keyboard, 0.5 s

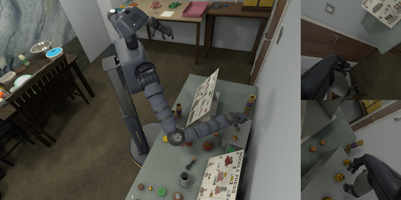R 410 1005 604, 35 92 -17, 46 -1 89, 35, tips 14 20 124, 24 70 125, 6 70 125, -10 41 59, -22 40 53. L 35 791 1388, 11 91 40, -96 0 27, 32, tips 15 -15 124, 15 -79 126, 6 -43 74, -10 -41 66, -22 -39 59. Base. Camera 1963, -12 74 66, 99 15 0

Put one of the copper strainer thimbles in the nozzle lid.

R> a1 r2 z2 index 0 1 0 middle 0 1 0 ring 0 0 5 little 0 -1 4 L> x1
